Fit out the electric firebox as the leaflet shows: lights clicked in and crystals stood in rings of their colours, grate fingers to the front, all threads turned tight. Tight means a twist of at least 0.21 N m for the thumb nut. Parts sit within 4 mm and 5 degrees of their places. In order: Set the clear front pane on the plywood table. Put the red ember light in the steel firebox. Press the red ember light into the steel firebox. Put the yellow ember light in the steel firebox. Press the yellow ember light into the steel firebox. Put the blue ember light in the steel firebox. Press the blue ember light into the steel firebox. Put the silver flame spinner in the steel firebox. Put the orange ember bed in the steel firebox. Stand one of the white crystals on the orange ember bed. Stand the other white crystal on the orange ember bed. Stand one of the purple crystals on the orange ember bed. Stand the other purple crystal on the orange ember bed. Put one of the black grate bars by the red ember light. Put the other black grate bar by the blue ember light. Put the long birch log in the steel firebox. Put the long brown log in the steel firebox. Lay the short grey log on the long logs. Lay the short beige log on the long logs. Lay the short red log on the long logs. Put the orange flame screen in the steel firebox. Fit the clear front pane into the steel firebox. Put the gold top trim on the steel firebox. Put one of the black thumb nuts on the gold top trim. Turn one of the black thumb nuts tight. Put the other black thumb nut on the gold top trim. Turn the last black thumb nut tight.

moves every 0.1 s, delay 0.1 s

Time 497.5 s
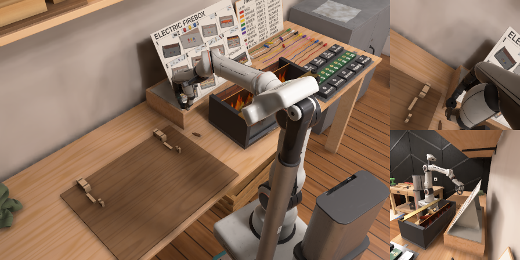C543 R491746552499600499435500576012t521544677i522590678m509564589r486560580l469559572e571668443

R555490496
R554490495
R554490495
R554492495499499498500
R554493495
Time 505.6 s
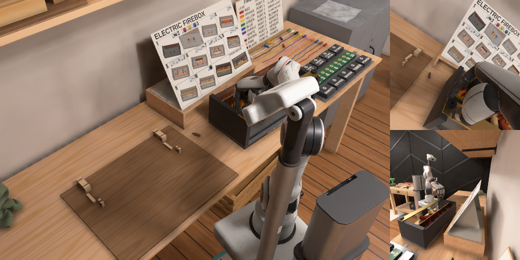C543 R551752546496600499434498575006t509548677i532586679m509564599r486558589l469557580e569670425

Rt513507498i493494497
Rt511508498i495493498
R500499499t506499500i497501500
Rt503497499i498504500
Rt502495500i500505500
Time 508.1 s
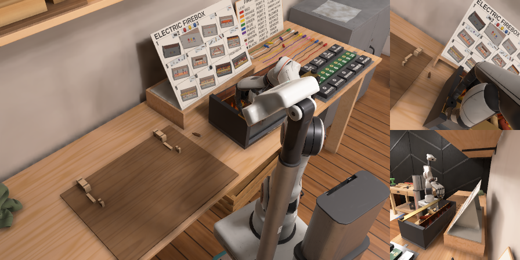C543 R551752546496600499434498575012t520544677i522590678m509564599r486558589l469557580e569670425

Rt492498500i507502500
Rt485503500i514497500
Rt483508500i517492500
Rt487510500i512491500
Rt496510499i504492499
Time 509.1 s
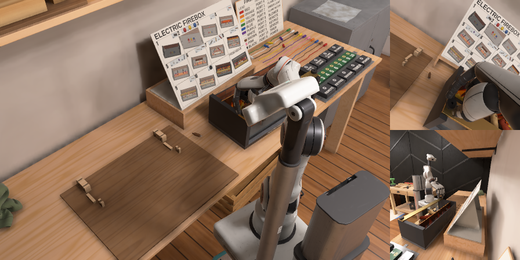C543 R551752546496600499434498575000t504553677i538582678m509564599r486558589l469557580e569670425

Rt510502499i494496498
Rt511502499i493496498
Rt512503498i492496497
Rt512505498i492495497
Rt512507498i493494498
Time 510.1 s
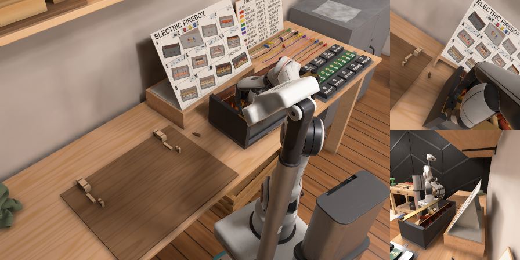C543 R551752546496600499434498575015t520542677i522592678m509564599r486558589l469557580e569670425

Rt488501500i511499500
Rt482506500i516494500
Rt484510500i515491500
Rt492510499i508492499
Rt502510499i500491499
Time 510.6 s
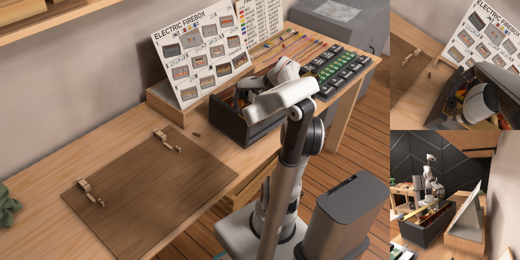C543 R551752546496600499434498575007t501547677i540587678m509564599r486558589l469557580e569670425

Rt507510499i495491498
Rt509506500
Ri495494498
Rt508503499i495494498
Rt510502499i494495498
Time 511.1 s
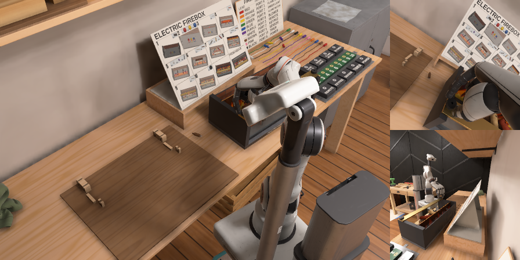C543 R551752546496600499434498575000t504553677i538584678m509564599r486558589l469557580e569670425

Rt511502499i493495498
Rt512503499i492495498
Rt512505498i492494497
Rt512506498i493493497
Rt510507497i494493497
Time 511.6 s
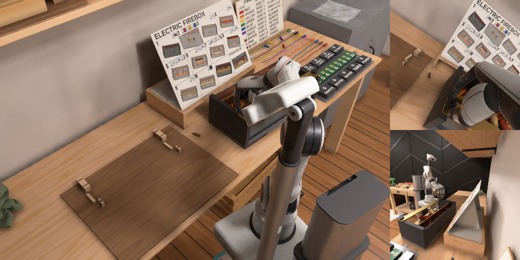C543 R551752546496600499434498575009t515546677i527589679m509564599r486558589l469557580e569670425

Rt505499500i496501500
Rt503497500i498503500
Rt501495500i499505500
Rt498496500i502504500
Rt491499500i509501500
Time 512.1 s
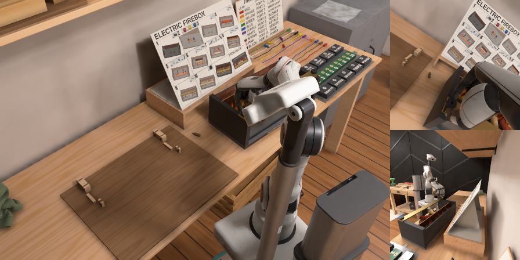C543 R551752546496600499434498575016t521541677i522593678m509564599r486558589l469557580e569670425

Rt484505500i515496500
Rt483509500i517492500
Rt489510500i511491500
Rt498509499i503491499
Rt505510499i496491498
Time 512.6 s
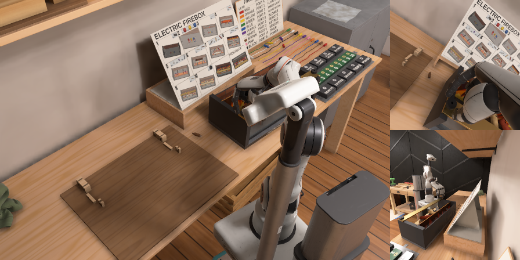C543 R551752546496600499434498575005t501549677i542585678m509564599r486558589l469557580e569670425

Rt508509499i494491498
Rt507504500i495494499
Rt507503500i495495499
Rt509502500i495496498
Rt510502499i494496497
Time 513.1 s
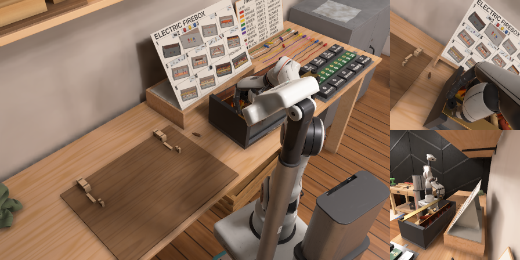C543 R551752546496600499434498575000t505552677i537583679m509564599r486558589l469557580e569670425

Rt511503498i493496497
Rt512504498i492496498
Rt512505498i492494498
Rt511507498i493493498
Rt510508498i496493498
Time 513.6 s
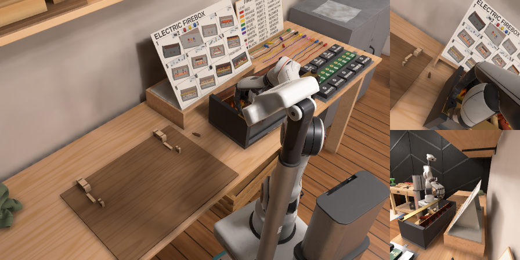C543 R551752546496600499434498575011t517544677i524589678m509564599r486558589l469557580e569670425

Rt504499500i497502500
Rt502496500i499505500
Ri500505500
Rt495498500i506503500
Rt487502500i513498500
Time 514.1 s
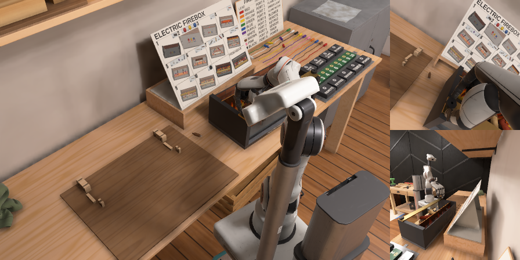C543 R551752546496600499434498575017t521541677i522593678m509564599r486558589l469557580e569670425

Rt482507500i517493500
Rt485509500i514491500
Rt494510499i506492499
Rt503510499i498491499
Rt507510499i494490498
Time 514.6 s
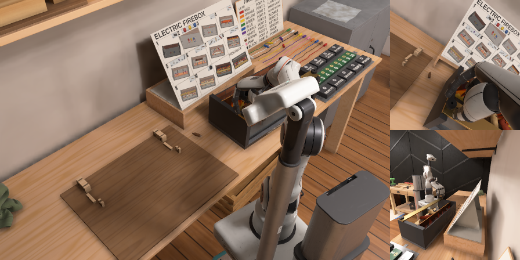C543 R551752546496600499434498575002t501550677i541584678m509564599r486558589l469557580e569670425

Rt508505500i495493499
Ri495494498
Rt508504500i495495498
Rt510503499i494496497
Rt512503498i493496497
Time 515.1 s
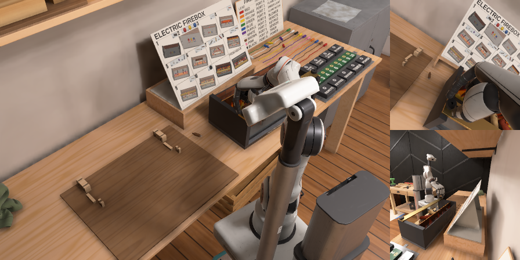C543 R551752546496600499434498575002t505551677i536584679m509564599r486558589l469557580e569670425

Rt513503498i492495497
Rt513504498i492494498
Rt512506498i493493498
Rt510508498i495492498
Rt504499500i496500500
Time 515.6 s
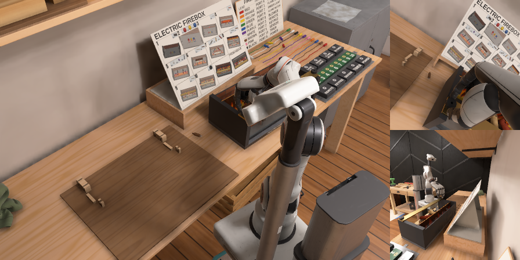C543 R551752546496600499434498575010t518545677i524589679m509564599r486558589l469557580e569670425

Rt502497500i498503500
Rt501495500i500505500
Rt497497500i503503500
Rt489500500i510500500
Rt483505500i516495500
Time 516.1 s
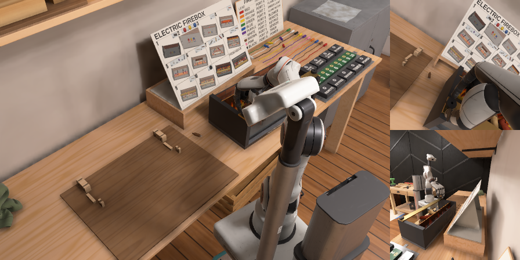C543 R551752546496600499434498575017t519540677i524594679m509564599r486558589l469557580e569670425

Rt483509500i516492500
Rt490510499i509491499
Rt500510499i501491498
Rt506510499i495491498
Rt508509499i495491498
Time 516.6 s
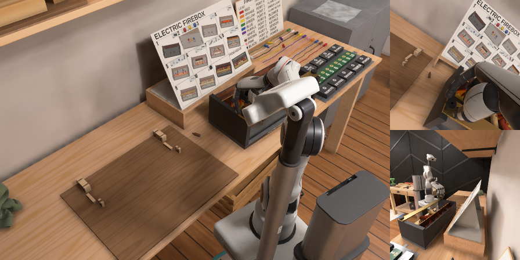C543 R551752546496600499434498575000t502552676i540583678m509564599r486558589l469557580e569670425

Rt507504500i496494499
Rt508502500i496495499
Rt509502500i494496498
Rt510502499i493496498
Rt511503498i492496497
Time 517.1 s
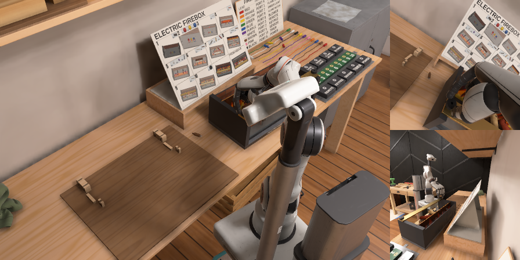C543 R551752546496600499434498575002t507551677i535584679m509564599r486558589l469557580e569670425

Rt512504498i492495497
Rt512505498i492494497
Rt511507498i494493498
Rt509508498
Rt504498500i498503500
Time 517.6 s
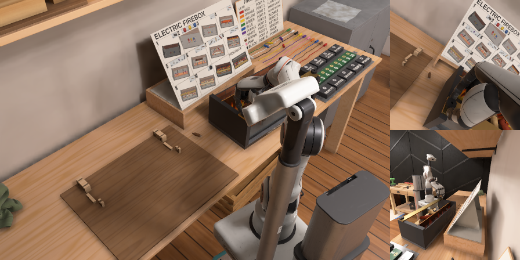C543 R551752546496600499434498575011t518544677i523589678m509564599r486558589l469557580e569670425

Rt502496500i499505500
Rt500496500i501505500
Rt493498499i507502500
Rt486503500i514497500
Rt482508500i516492500
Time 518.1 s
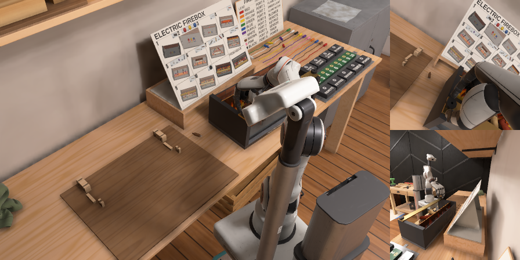C543 R551752546496600499434498575017t517540677i527593678m509564599r486558589l469557580e569670425

Rt487510500i512491500
Rt495510499i504492499
Rt504510499i498491498
Rt507509499i494491498
Rt508505500i495493499
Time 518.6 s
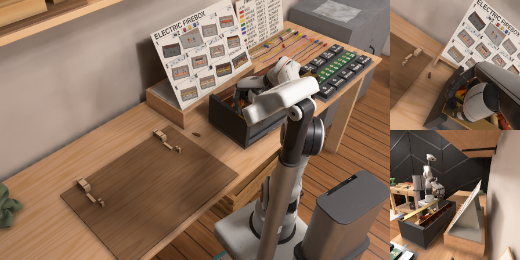C543 R551752546496600499434498575000t503553676i540582678m509564599r486558589l469557580e569670425

Ri495495499
Rt509503500i496495498
Rt510503499i494496497
Rt512503499i493496498
Rt513503498i492495497
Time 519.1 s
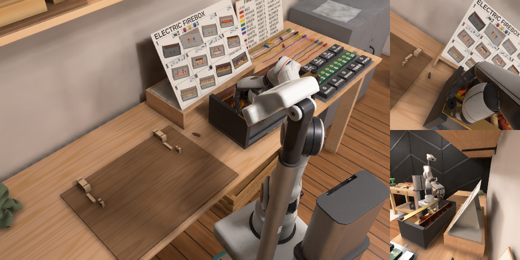C543 R551752546496600499434498575004t507550677i534586678m509564599r486558589l469557580e569670425

Rt513505498i492494498
Rt512506498i493493498
Rt510508498i495492498
Rt505499500i497501500
Rt503496500i499504500
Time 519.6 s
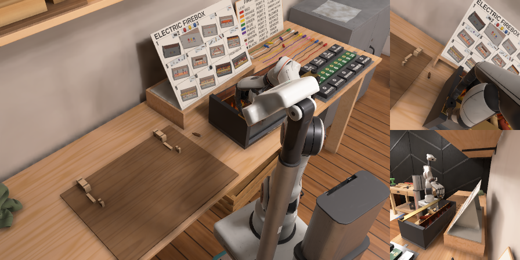C543 R551752546496600499434498575011t519545677i522590679m509564599r486558589l469557580e569670425

Rt501495500i500505500
Rt496497500i504503500
Rt488501500i511499500
R500500500t482507500i516494500
Rt484510500i515491500
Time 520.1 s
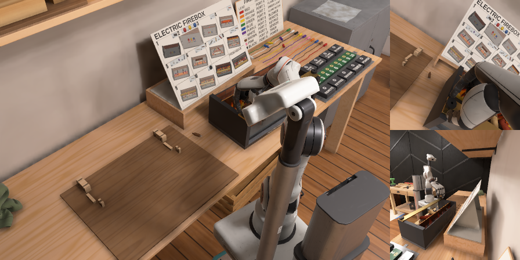C543 R551752546496600499434498575016t513541677i530593679m509564599r486558589l469557580e569670425

Rt492510499i507491499
Rt502509499i500491498
Rt507509499i495491498
Rt508506500
Rt507504500i495494499
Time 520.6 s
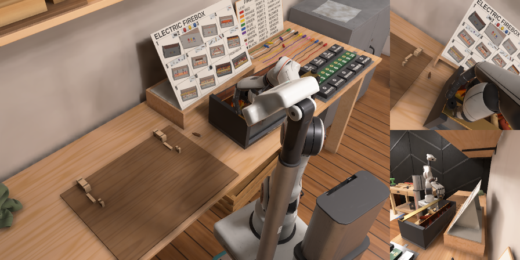C543 R551752546496600499434498575000t504553676i539582678m509564599r486558589l469557580e569670425

Rt508503500i495495498
Rt509503499i494495498
Rt510503498i493496497
Rt511503498i492495497
Rt512504498i493495497
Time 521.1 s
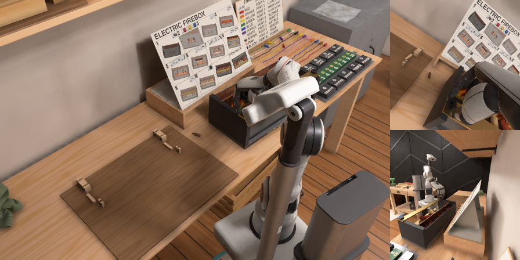C543 R551752546496600499434498575005t509549677i532587679m509564599r486558589l469557580e569670425

Rt511506498i493494498
Rt510507498i494493498
Rt506499500i496501500
Rt503497500i498503500
Rt502495500i500505500
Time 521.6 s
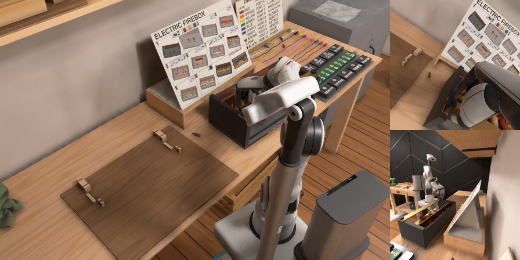C543 R551752546496600499434498575012t520544677i522590678m509564599r486558589l469557580e569670425

Rt498497500i502504500
Rt491499500i508502500
Rt484505500i515496500
Rt482509500i516492500
Rt489510500i511491500
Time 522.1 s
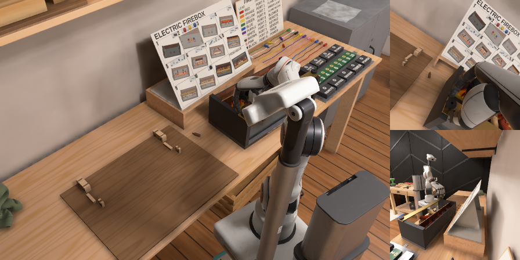C543 R551752546496600499434498575014t508542677i534591678m509564599r486558589l469557580e569670425

Rt498509499i502491499
Rt506510499i497491498
Rt508509499i495491498
Rt507504500i495494499
Rt507503500i495495499
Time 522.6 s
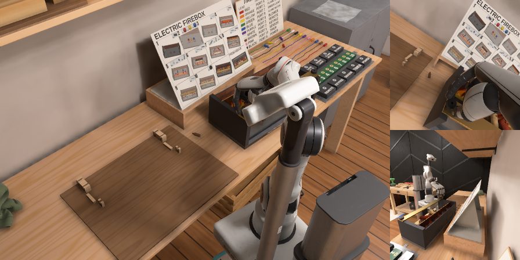C543 R551752546496600499434498575000t504554677i539582678m509564599r486558589l469557580e569670425

Rt509502499i495496498
Rt510502499i494496498
Rt512503498i493496497
Rt512504498i492496497
Rt512505498i492495497
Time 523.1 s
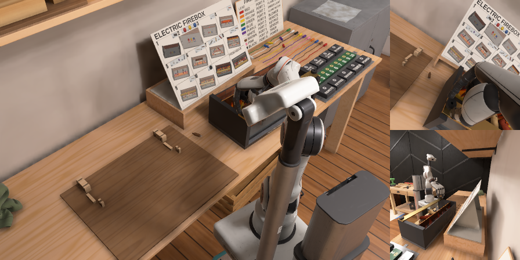C543 R551752546496600499434498575007t510547676i531587678m509564599r486558589l469557580e569670425

Rt512507498i494493498
Rt510508498i496493498
Rt505499500i497502500
Rt503496500i499505500
Rt501496500
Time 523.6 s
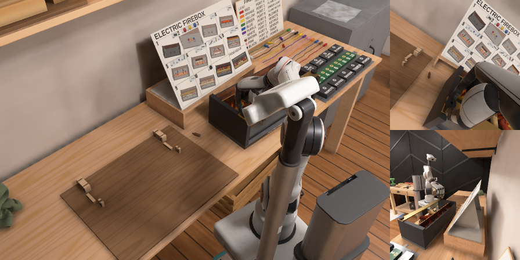C543 R551752546496600499434498575012t520543677i522590678m509564599r486558589l469557580e569670425

Rt495498500i506503500
Rt487502500i513498500
Rt482507500i517493500
Rt485509500i514491500
Rt493510500i505491500
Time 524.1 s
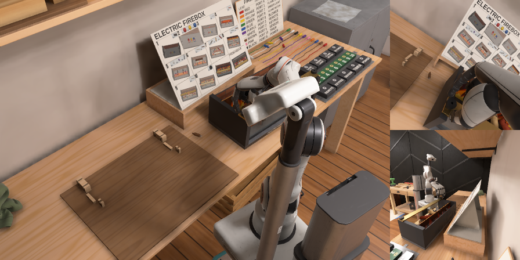C543 R551752546496600499434498575011t505544677i538589678m509564599r486558589l469557580e569670425

Rt503510499i498491499
Rt507510499i494490498
Rt508505500i495493498
Rt508504500
Rt509503500i495495498
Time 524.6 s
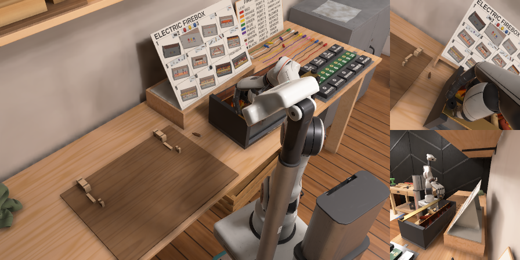C543 R551752546496600499434498575000t504553677i538583679m509564599r486558589l469557580e569670425

Rt510503499i494495498
Rt511503498i492495497
Rt512503498i492495497
Rt512505498i492494497
Rt511506498i493493498
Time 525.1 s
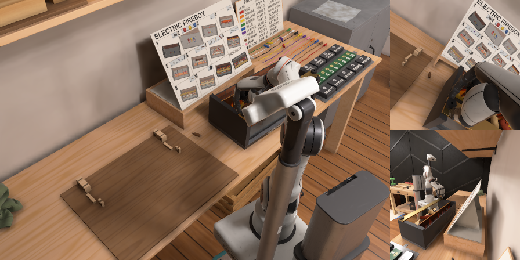C543 R551752546496600499434498575008t513547677i529588678m509564599r486558589l469557580e569670425

Rt510507498i495493498
Rt505499500i496501500
Rt502496500i498504500
Rt501495500i499505500
Rt497497500i503504500
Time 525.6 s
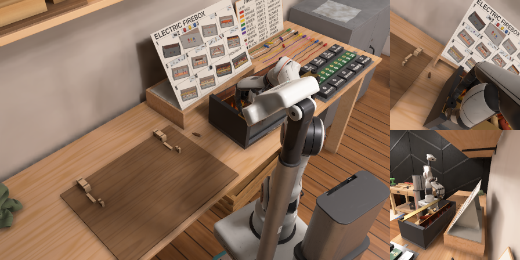C543 R551752546496600499434498575014t520542677i522591678m509564599r486558589l469557580e569670425

Rt490500500i510500500
Rt483506500i516495500
Rt483509500i516491500
Rt490510499i509491499
Rt500510499i501491499
